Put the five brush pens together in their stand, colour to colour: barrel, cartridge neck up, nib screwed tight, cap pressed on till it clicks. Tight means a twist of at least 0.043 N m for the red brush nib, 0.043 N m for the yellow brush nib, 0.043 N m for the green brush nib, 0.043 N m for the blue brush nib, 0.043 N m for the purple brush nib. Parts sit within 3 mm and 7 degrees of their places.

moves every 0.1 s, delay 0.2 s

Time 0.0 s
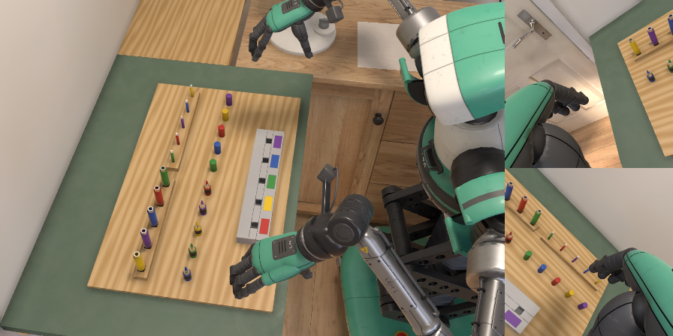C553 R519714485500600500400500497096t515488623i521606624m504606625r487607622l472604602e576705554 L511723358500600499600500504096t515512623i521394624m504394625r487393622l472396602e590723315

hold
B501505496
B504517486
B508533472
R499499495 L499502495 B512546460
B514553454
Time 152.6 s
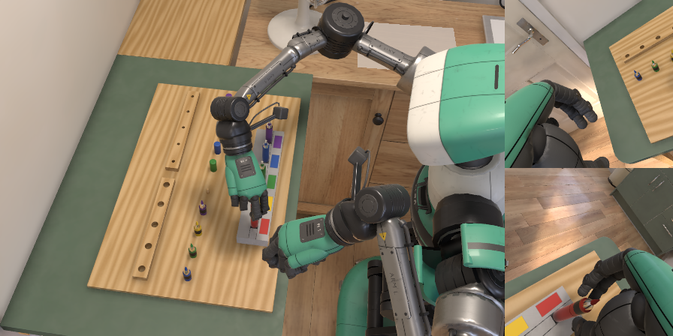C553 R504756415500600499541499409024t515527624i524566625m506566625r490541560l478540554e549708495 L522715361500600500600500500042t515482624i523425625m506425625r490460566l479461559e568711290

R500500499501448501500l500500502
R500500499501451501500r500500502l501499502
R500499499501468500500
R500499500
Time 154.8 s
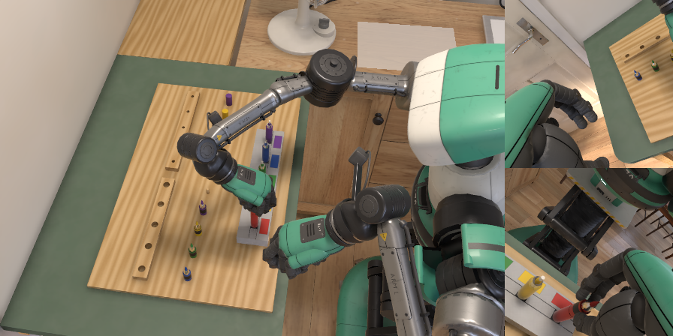C553 R504756415500600499600500491012t515532625i524559625m506559626r490540566l479539559e542712465 L522715361500600500600500500042t515482624i523425625m506425625r490460566l479461559e568711290

R500500502500551499500t501510497i499500499m500496499r500500499l500500499
R500500501500553499500t502514496i499499498m500494498r500500497l500500497
R500499501499553499500i499496498m500494497
R501499500499553500500t501510497m500493497r500500497e522484551
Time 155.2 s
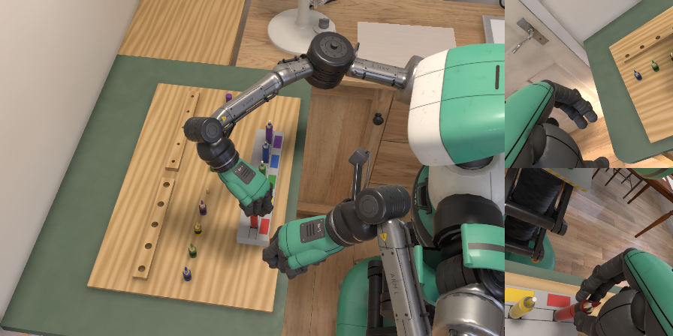C553 R504756415500600500581500441009t515534624i523558625m506559625r490540565l479539559e543711477 L522715361500600500600500500042t515482624i523425625m506425625r490460566l479461559e568711290

R501499500499553500500r500500497l501501498
R501499500499553500500l501501498
R501500500499553500500r500500497l501501498
R501500500499550500500t500510497r500500497l500500498
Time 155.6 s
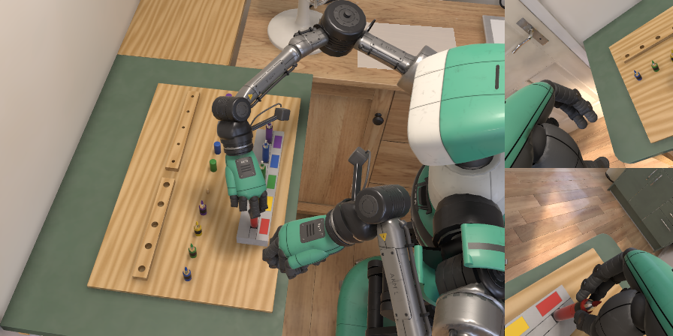C553 R504757415500600501520501402008t515535624i523558625m506559625r490540561l479540556e551706497 L522715361500600500600500500042t515482624i523425625m506425625r490460566l479461559e568711290

R501500499499533500500
Rr500501498l500500498
R500500500t500508498i500497499m500494498l500501498
Rt500506498m500495498
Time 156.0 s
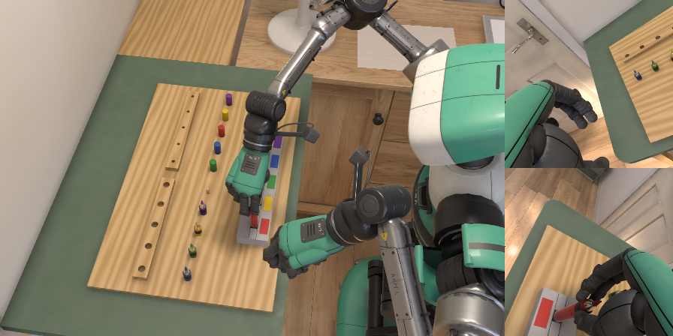C553 R504757415500600500464500407008t515535624i523558625m506559625r490540558l479540553e561693504 L522715361500600500600500500042t515482624i523425625m506425625r490460566l479461559e568711290

Rr499501499
Ri499498500r499501499l500501499
R500500500500501500500t500504499i500499500m500497499r500501500
R500500500500503500500t500501500i500501500m500500501r501499501l500499500
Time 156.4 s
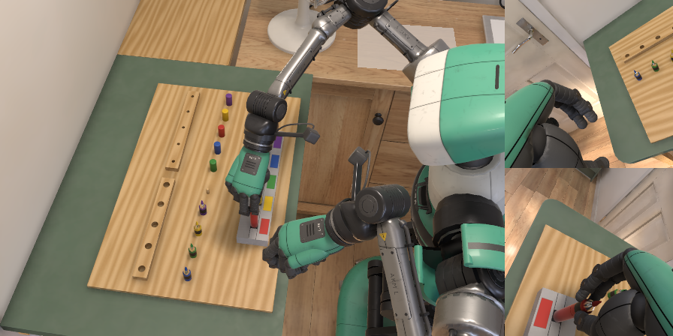C553 R504757415500600500464500407009t515534624i524557625m506558625r490541557l479541552e561693504 L522715361500600500600500500042t515482624i523425625m506425625r490460566l479461559e568711290

R500500500500503500500t500499500m500501500l500499501
R500500500500502500500t500499500i500502500m500502500
R500500500500490500500t500498500i500502500m500502499
R500499500500470500500t500497500i500503500m500503500
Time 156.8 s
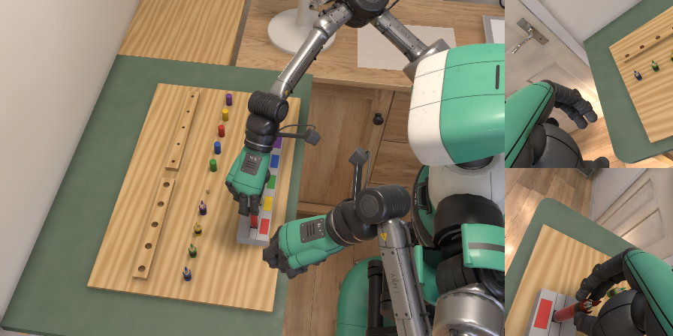C553 R504757415500600500461499408011t515533624i524558625m506560626r491540558l478541552e561692503 L522715361500600500600500500042t515482624i523425625m506425625r490460566l479461559e568711290

R499500501500454500500t500494500i500506500m500506500r500500502l501499502
R499500501500448500500t500495500i500506500l501499504
R500499500500447501500r499501505l500499503
R501498499500447501500r499500504
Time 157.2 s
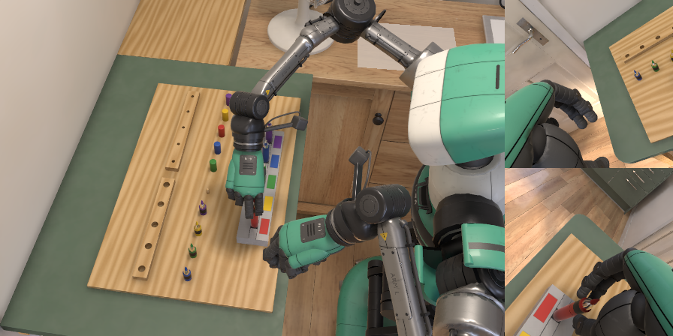C553 R504757415500600500505500400020t515529624i524563625m506564625r491540559l479540553e556701503 L522715361500600500600500500042t515482624i523425625m506425625r490460566l479461559e568711290

R500499499500447500500l500500502
R500500499500448500500r500500502
R500500499500448501500r500500502
R500499499501447501500r500500502l500500502
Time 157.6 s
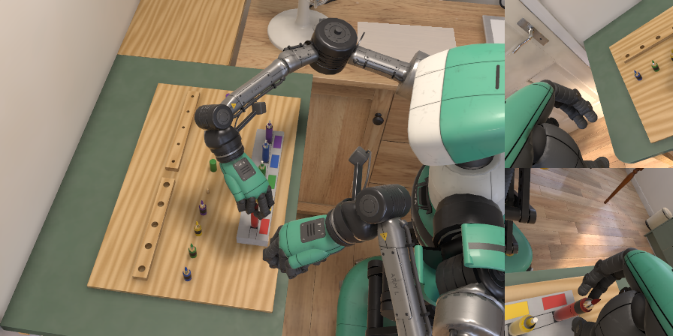C553 R504756415500600499571499430025t515527624i524566625m506567625r490540563l478539556e546710488 L522715361500600500600500500042t515482624i523425625m506425625r490460566l479461559e568711290

R501499499501458501500r500500502
R501499499502478500500l500500502
hold
hold
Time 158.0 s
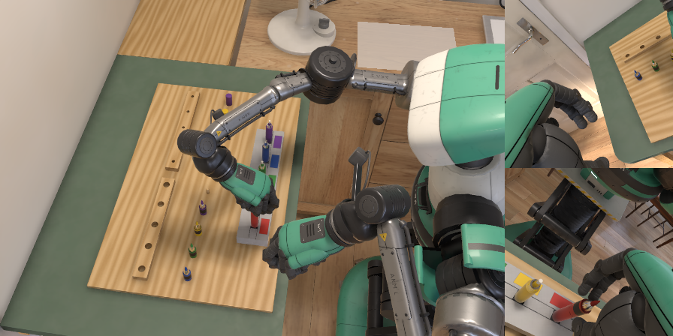C553 R504756415500600498599499486025t515527624i524566625m506567625r490540566l478539558e542712468 L522715361500600500600500500042t515482624i523425625m506425625r490460566l479461559e568711290

hold
hold
R501500499500498501500t500502501i500499501m500497500
R501500499500497501500t500504501i500497501m500495500
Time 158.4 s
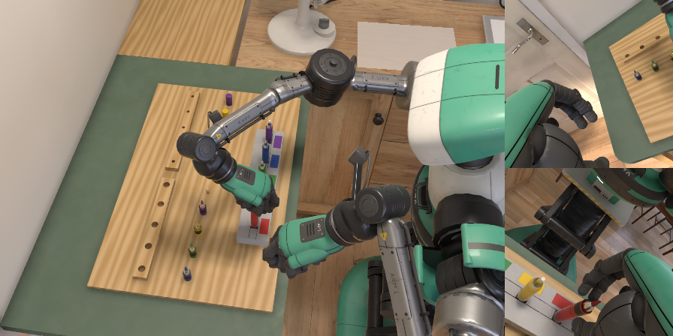C553 R504756415501600500599499488025t515527624i524566625m506567625r490541566l478539559e542712465 L522715361500600500600500500042t515482624i523425625m506425625r490460566l479461559e568711290

R500500499500497500500t500505500i500496500m500495500
Rt500507500i500494500m500495500
Rt500507500i500494500m500495500
Ri500495500m500495500
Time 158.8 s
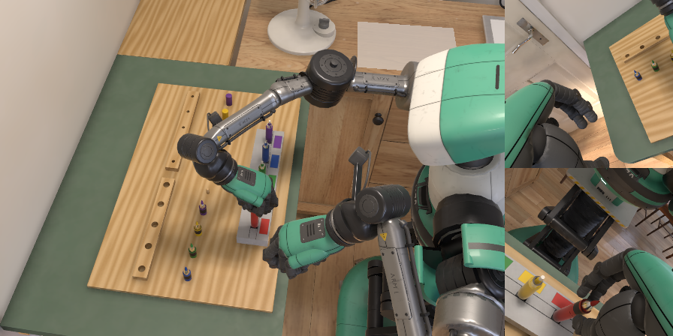C553 R504756415500600500600500491017t515531625i524563626m506562625r490541566l478539559e542712465 L522715361500600500600500500042t515482624i523425625m506425625r490460566l479461559e568711290

Rt500501500i500494500m500499500
R501500500500503500500t500506498i499497499m500498499
R501500500500515500500t501511496i499496498m500496497r500500498l501500499
R500500500500526500500t501514496m499495498r500500497l501500497
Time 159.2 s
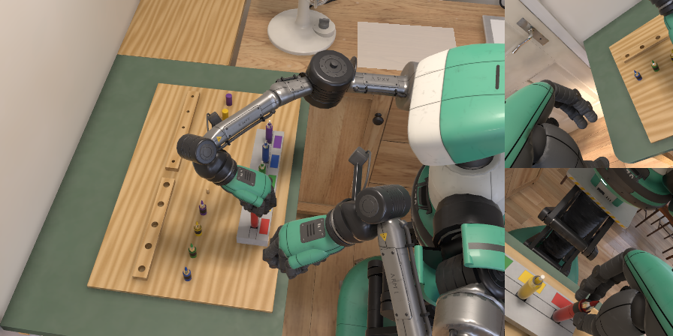C553 R504756415500600500600500491011t515533626i525558626m507559626r490541566l478539559e542712464 L522715361500600500600500500042t515482624i523425625m506425625r490460566l479461559e568711290

R500499501500521500500t502511497e502496521
R500499501499509500500i499495498m499494498r500500497
Rt502510497i498494498r500500497l501500498
Rl501501498
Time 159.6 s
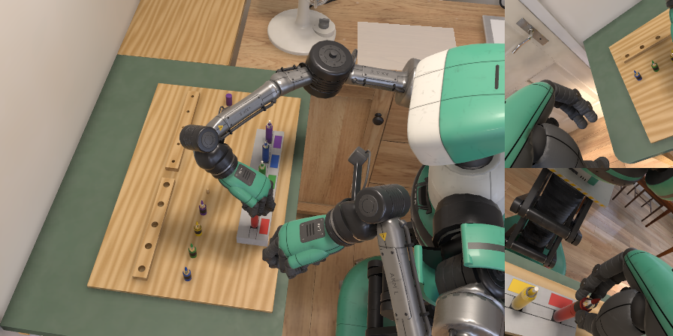C553 R504756415500600500594500466008t514536624i524559626m506559626r490540563l479539557e542712471 L522715361500600500600500500042t515482624i523425625m506425625r490460566l479461559e568711290

Rr500500497l500501498
R500499500500501500500t501506498i499496499m500497499r500500499l500500499
R500499500500503500500t500501500i500499500m500499500r500500501l500499501
R501500500500504500500t500499500i500501500m500501500
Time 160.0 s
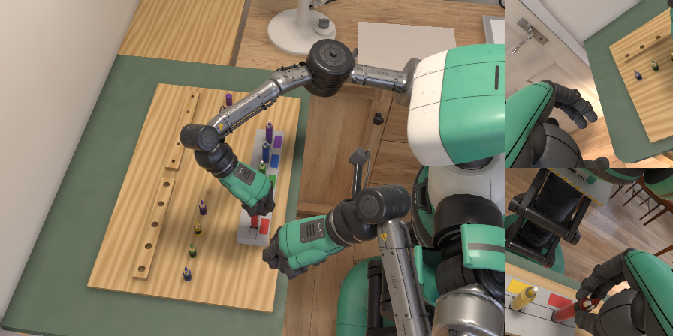C553 R504756415500600499594500465008t514536625i524559625m506558626r490540560l479540554e542711472 L522715361500600500600500500042t515482624i523425625m506425625r490460566l479461559e568711290

Rt500499500i500502500m500502500
R500500500500495500500t500498500i500502500m500502500
R500499500500481500500t500498500i500503500m500503500
R500499499500474500500t501493500i500507500m500507500r500500501l500500501
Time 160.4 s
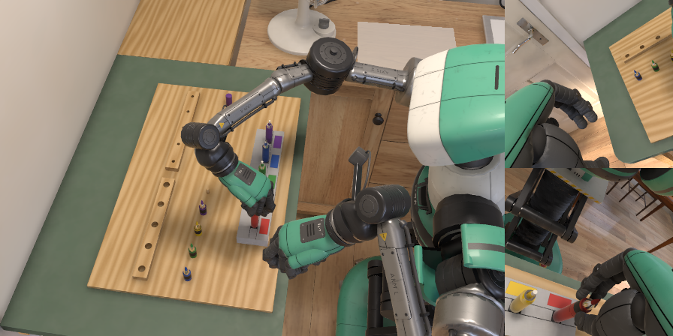C553 R504756415500600499593500462012t514534625i524561626m506560626r490540562l479539555e542711473 L522715361500600500600500500042t515482624i523425625m506425625r490460566l479461559e568711290

R501499499500482500500i500506500r500500502l500500502
Ri500503500l500500503
Rr500500502l500500502
R500500501r500500502l500500502
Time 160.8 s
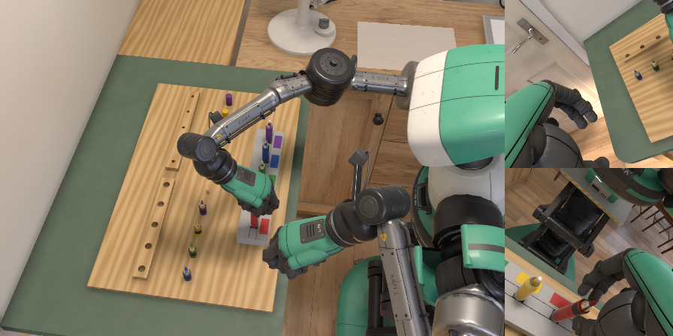C553 R504756414500600499599500487024t515528625i524567626m506567626r490540563l479539557e542712466 L522715361500600500600500500042t515482624i523425625m506425625r490460566l479461559e568711290

Rr500500502
hold
R500500500500501500500
R500500500500503500500
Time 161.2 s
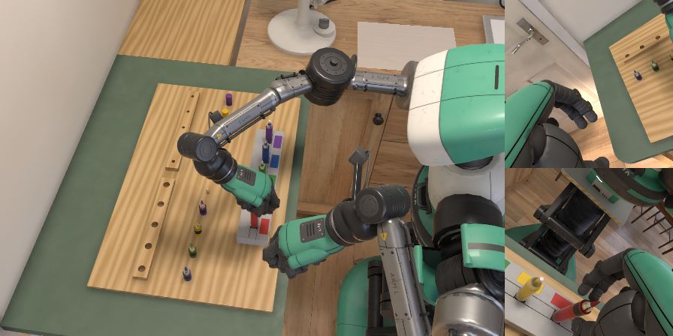C553 R504756415500600499599500487025t515527625i524566626m506567626r490540565l478539559e542712466 L522715361500600500600500500042t515482624i523425625m506425625r490460566l479461559e568711290

R500499500500503500500
hold
R501499500500499501500
R501500500500497501500
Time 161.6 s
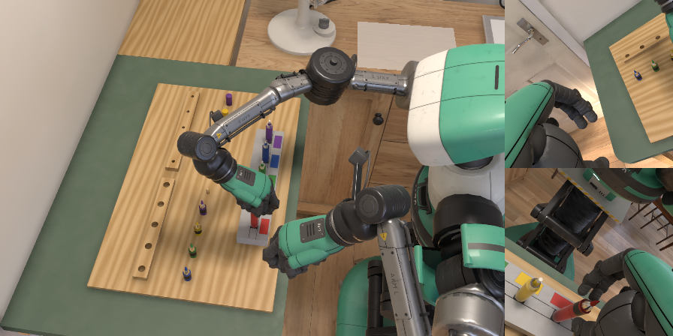C553 R504756415500600499599500484025t515527625i524566626m506567626r490540566l478539559e542712466 L522715361500600500600500500042t515482624i523425625m506425625r490460566l479461559e568711290

R500500500500497500500
hold
hold
hold
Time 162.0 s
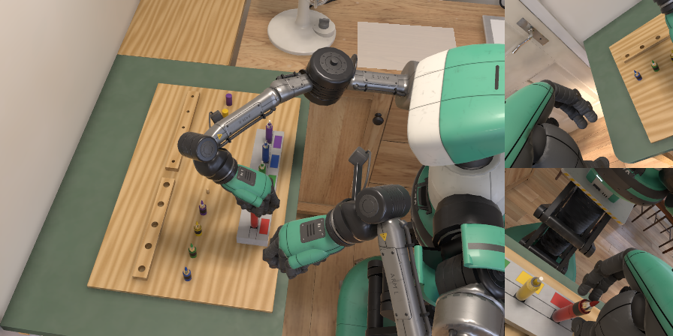C553 R504756415500600499599500487025t515527625i524566626m506567626r490540566l478539559e542712466 L522715361500600500600500500042t515482624i523425625m506425625r490460566l479461559e568711290

R500499501500498500500t500506500i500495500m501494500
R501499501500496500500i500494500
Rt500506500i500494500m500494500
Rt500506499i500494499m500493499
Rt500505500i500494500m500494500
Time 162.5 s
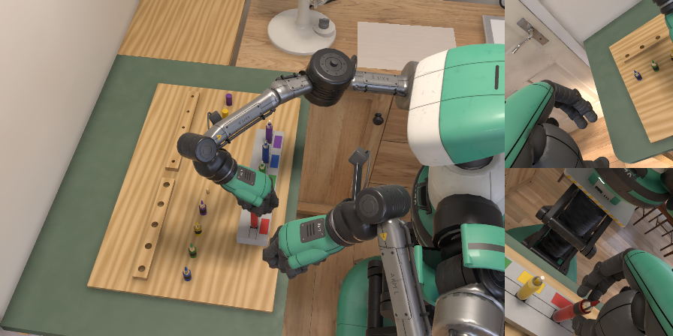C553 R504756415500600499599500490018t515531625i524563626m506563626r490540566l478539559e542712465 L522715361500600500600500500042t515482624i523425625m506425625r490460566l479461559e568711290

Rt500501500i500494500m500496500
Rt501506498i499498499m500498498
R500500500500503500500t502515495i498496498m499495497r500500498l500500498
R500500500500517500500t502522491i498494496m499492495r500500497l501500497
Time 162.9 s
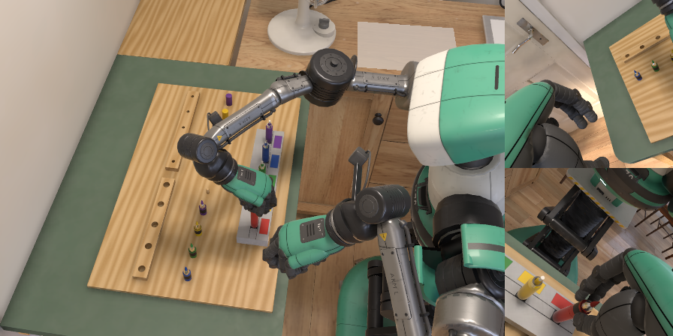C553 R504756415500600499600500491011t515532625i524558626m507559627r490540566l478539559e542712465 L522715361500600500600500500042t515482624i523425625m506425625r490460566l479461559e568711290

R500500501500532500500t502521492i498491496m499490495
R500500502500541500500i498490496m500489495r500500497l501501497
R500500501500543499500r500500497
R500499501499543499500l500500498
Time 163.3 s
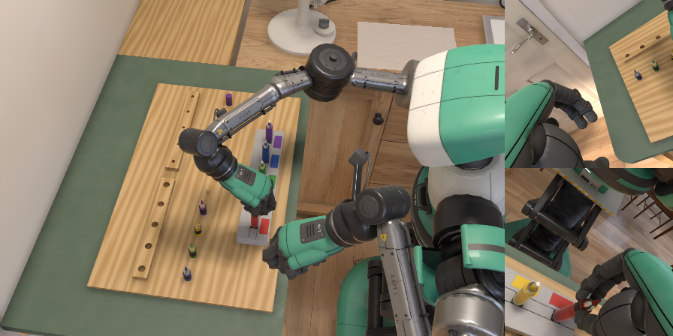C553 R504756415500600500595500469007t515536624i524558625m506559625r490540563l479539557e542712471 L522715361500600500600500500042t515482624i523425625m506425625r490460566l479461559e568711290

R500499500499540500500r500500497l500500498e514492542
R501499501499527500500
Rr500501497l500501498
hold
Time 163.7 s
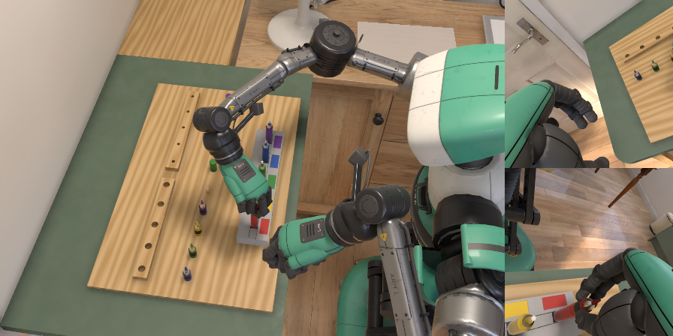C553 R504756415500600500562500422007t514536624i524558625m506559625r491540560l479540554e546710488 L522715361500600500600500500042t515482624i523425625m506425625r490460566l479461559e568711290

hold
R500501500501522500500r499501499l500501499
R501501500501545500500
R503500501500557500500
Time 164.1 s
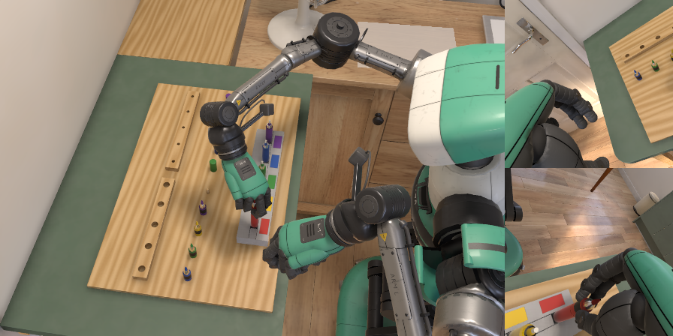C553 R504756415500600499554499416007t514536624i524558625m506559625r491541557l479541552e547709491 L522715361500600500600500500042t515482624i523425625m506425625r490460566l479461559e568711290

R503500500499555499500r500501499e530464526
R502500499499543499500
R501500499499530500500
R501500500500523500500t506518493r500501499l500500499
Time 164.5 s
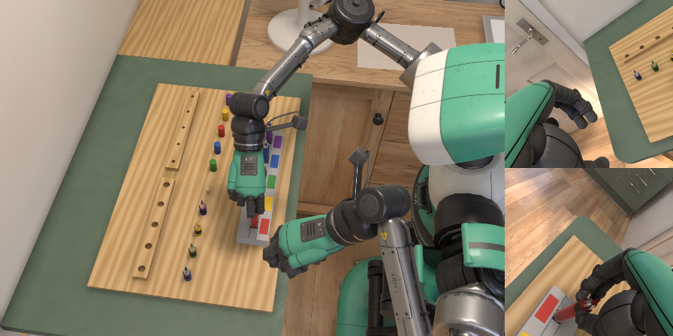C553 R504757415500600500489500401007t514536624i524557625m506559625r490542557l478542552e557700503 L522715361500600500600500500042t515482624i523425625m506425625r490460566l479461559e568711290

R503500498500521499500e517460483
R503501498501521499500e524441462
R501500500501516500500e523450463
R499500501501508501500t508519494i499493498m499488495
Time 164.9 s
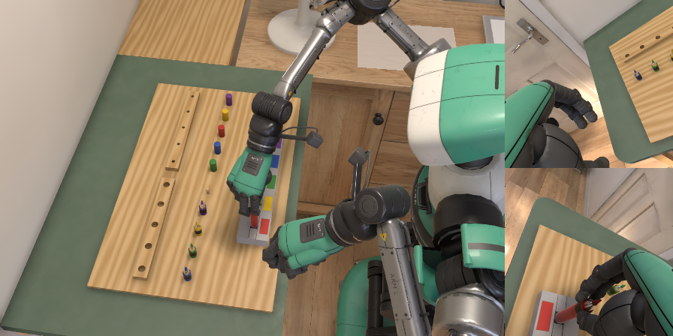C553 R505757414500600499453499412007t512536624i523556625m506559625r490543556l478542551e564687502 L522715361500600500600500500042t515482624i523425625m506425625r490460566l479461559e568711290

hold
hold
hold
R501500500t509518493i498492497
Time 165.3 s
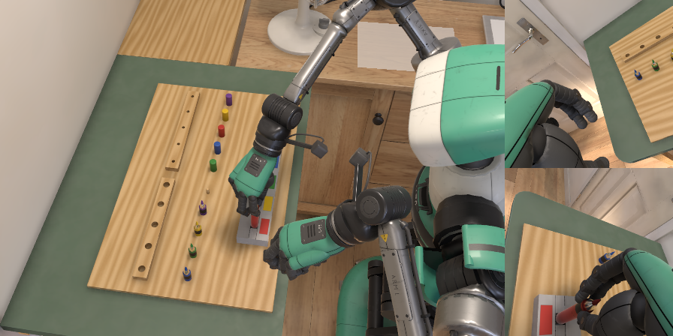C553 R505757414500600499441499419006t512536624i524556625m506559625r490543555l478542551e569674492 L522715361500600500600500500042t515482624i523425625m506425625r490460566l479461559e568711290

Rt507514496i498494498m500491496
R500500500500499500500t502505499i499498499m500497499
R500500500500497500500t500499500i500501500m500501500
Rt500499500i500502500
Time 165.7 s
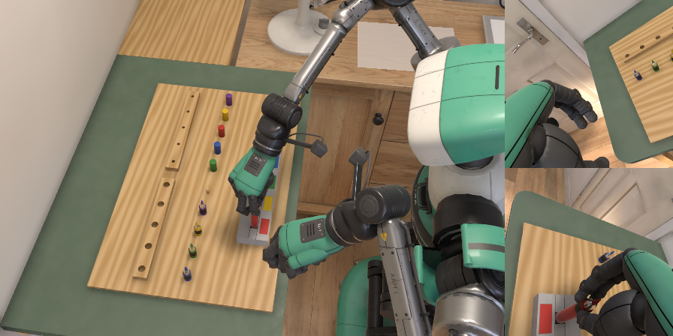C553 R505757415500600500441499419006t512536624i524556625m506559626r490543555l478542551e569674492 L522715361500600500600500500042t515482624i523425625m506425625r490460566l479461559e568711290

Rt500499500i500502500m500502500
R500500500t500498500i500503500m500502500
R500499500t501495500i500507500m500506500r500499501l500499501
R500494500t502489500i500513500m500511500r500499502
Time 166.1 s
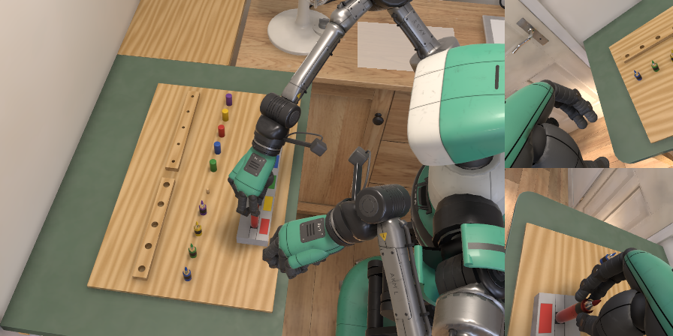C553 R505757415500600500444499417011t512534624i524558625m506561626r490543555l478542551e569675493 L522715361500600500600500500042t515482624i523425625m506425625r490460566l479461559e568711290

R500486500t503486500i500514500m500513499r500499505l500499504
R501475500t502490500m500508499r500499504l501499504
R500470500500498500500i499505500r500499507l501499506
R497477499500488500500t501498500
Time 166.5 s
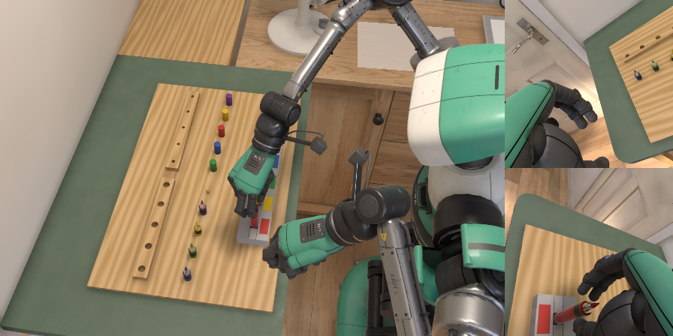C553 R505754415500600500444499417031t513525624i524570625m506571626r490542558l478541552e569675494 L522715361500600500600500500042t515482624i523425625m506425625r490460566l479461559e568711290

R491489499500476500500r500499505l501499504
R486499499500462500500r500500502l500500502
R482503498500452501500r500500502
R482505497500446501500
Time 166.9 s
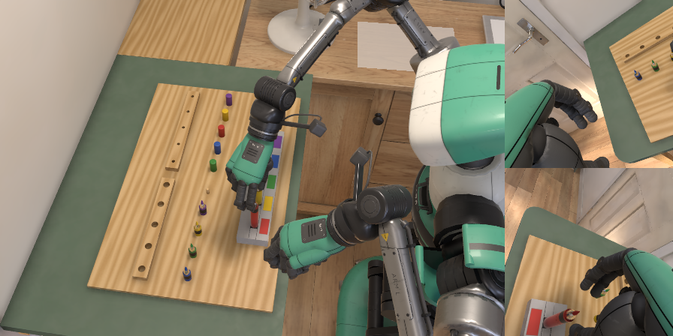C553 R504745414499600500458500409040t515519624i523574625m506574625r490541564l479539558e567680497 L523715361500600500600500500042t515482624i523425625m506425625r490460566l479461559e568711290

R483505496500444502500
R485504497501447502500
R485505498501451502500
R488504498501459502500
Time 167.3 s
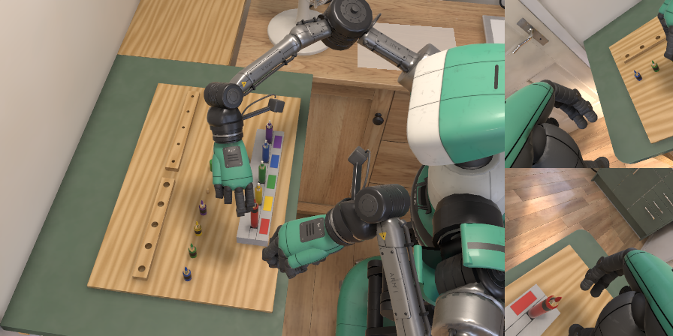C553 R496747413499600499528500404040t515519624i523574625m506574625r490541566l478539559e550699489 L522715361500600500600500500042t515482624i523425625m506425625r490460566l479461559e568711290

R492503499502470501500
R494502500502478501500
R495503501502481501500
R497501500501487501500
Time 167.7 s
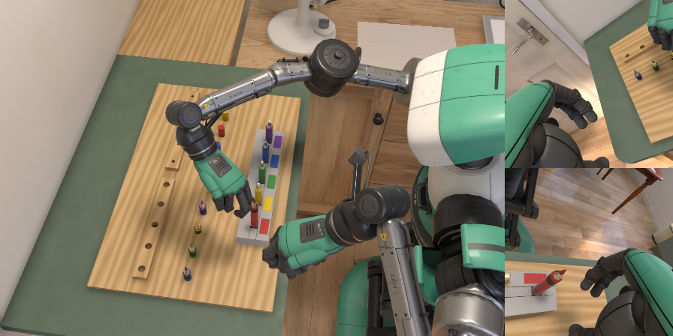C553 R491749412498600498576500435040t515519624i523574625m506574625r490541566l478539559e543708465 L522715361500600500600500500042t515482624i523425625m506425625r490460566l479461559e568711290

R499499499501494501500
hold
hold
hold
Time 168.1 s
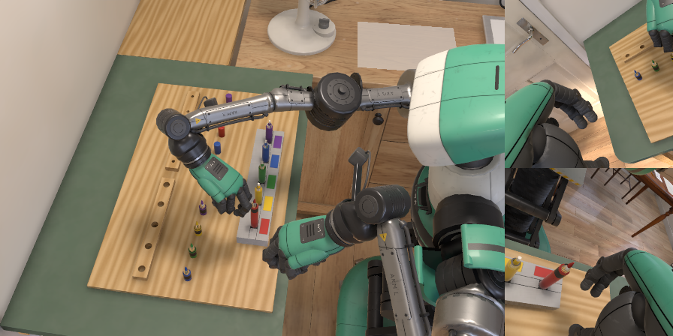C553 R490749412498600498587501451040t515519624i523574625m506574625r490541566l478539559e544713448 L522715361500600500600500500042t515482624i523425625m506425625r490460566l479461559e568711290

hold
R501495501
R504490502501499500500
R510485508501497500500e499479532
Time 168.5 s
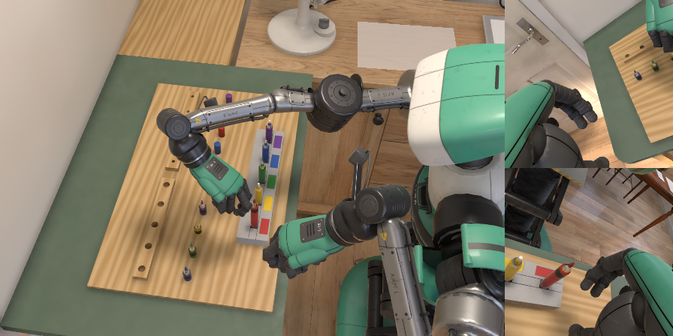C553 R490749412497600499587502451040t515519624i523574625m506574625r490541566l478539559e544713447 L522715361500600500600500500042t515482624i523425625m506425625r490460566l479461559e568711290

R517483513500495500500e500472546
R527484521500492499500
R536487526500489499500
R540493530501488499500
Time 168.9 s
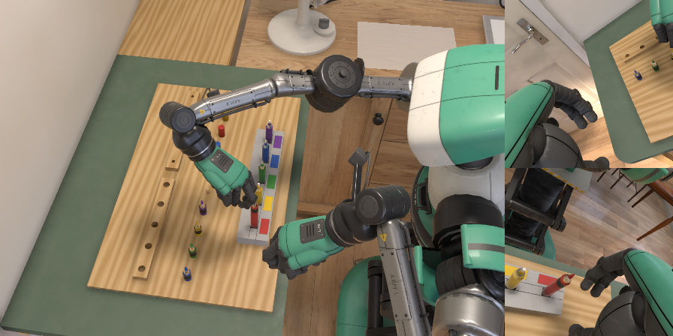C553 R493744415497600500589502454040t515519624i523574625m506574625r490541566l478539559e544706458 L522715361500600500600500500042t515482624i523425625m506425625r490460566l479461559e568711290

R541497531501488499500
R537502528500489498500
R531506524500490498500
R521509516500493499500
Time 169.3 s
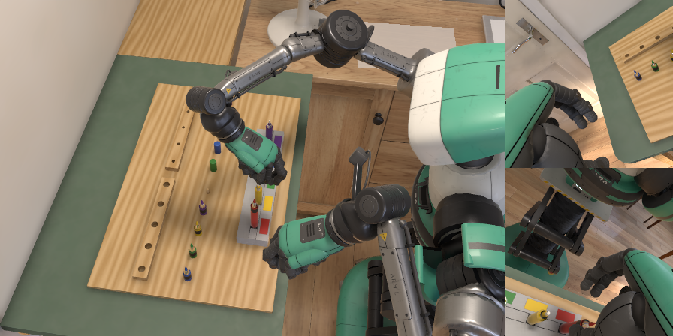C553 R509741426498600501595502469040t515519624i523574625m506574625r490541566l478539559e548697481 L522715361500600500600500500042t515482624i523425625m506425625r490460566l479461559e569711290

R512509509500495499500
R505506503501482499500
R501503501501462499500e494494475
R500501499501449500500e500478465
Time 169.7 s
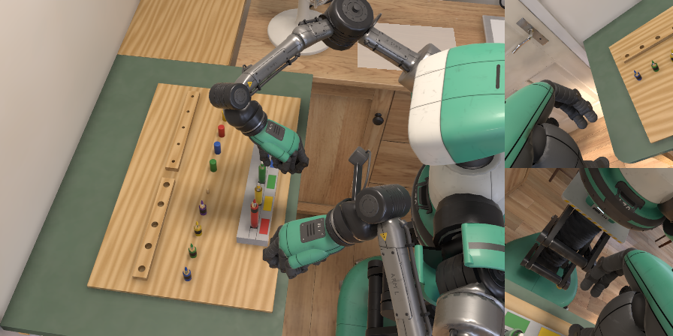C553 R518744433499600500598501480040t515519624i523574625m506574625r490541566l478539559e552697491 L522715361500600500600500500042t515482624i523425625m506425625r490460566l479461559e569711290

R500499499501446500500e508467463
R501498499501445500500e512468469
R501499500501446500500e511477481
R500500500500446500500
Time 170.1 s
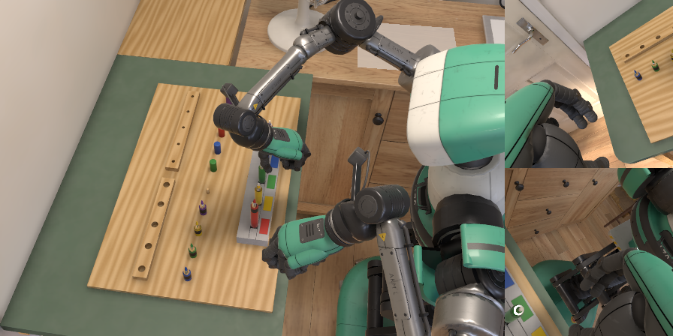C553 R518745433499600500591501540040t515519624i523574625m506574625r490541566l478539559e552690480 L522715361500600500600500500042t515482624i523425625m506425625r490460566l479461559e568711290

R500500500500447500500e514481499
R499496500500461500500
R496491498501478500500
R487491493500481501500e502496495
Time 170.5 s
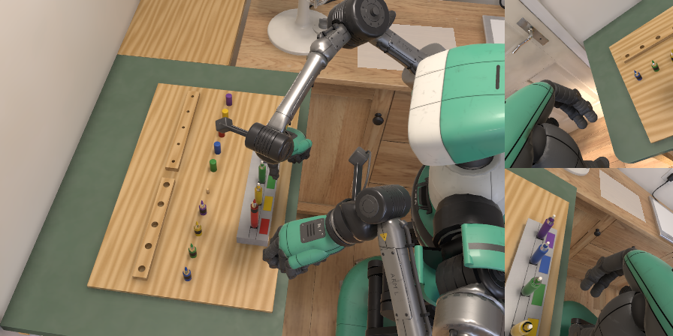C553 R518745433500600500538500592040t515519624i523574625m506574625r490541566l478539559e556682476 L522715361500600500600500500042t515482624i523425625m506425625r490460566l479461559e568711290

R476494488500472501500e501498493
R466498484501461502500e498502495
R460504482501453503500e496505499
R457509480501449503500e494508505
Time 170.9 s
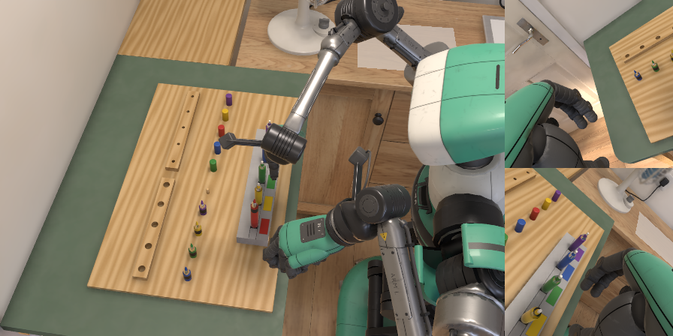C553 R513742431499600500503500600040t515519624i523574625m506574625r490541566l478539559e558679474 L522715361500600500600500500042t515482624i523425625m506425625r490460566l479461559e568711290

R456514480501449503500e491514512
R456518480502449503500
R456522481502449503500
R458527482502451504500
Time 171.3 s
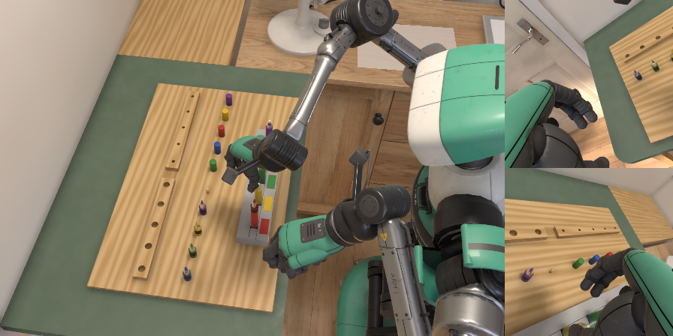C553 R496745423496600501439497579040t515519624i523574625m506574625r490541566l478539559e556682475 L522715361500600500600500500042t515482624i523425625m506425625r490460566l479461559e568711290

R461531483501455504500
R470534486501464503500
R478535491501474502500
R488529495500486501500
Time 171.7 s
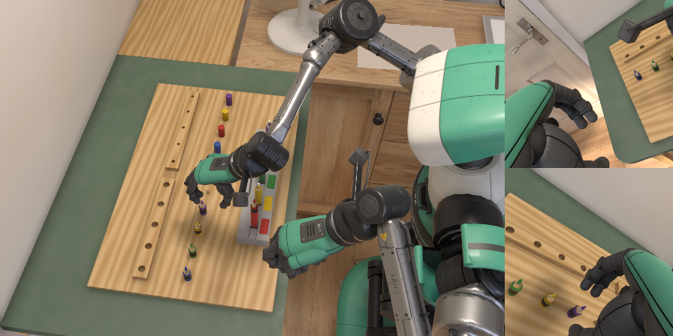C553 R479755416493600501403493523040t515519624i523574625m506574625r490541566l478539559e551692481 L522715361500600500600500500042t515482624i523425625m506425625r490460566l479461559e568711290

R495520498499494501500
R499510499
hold
hold
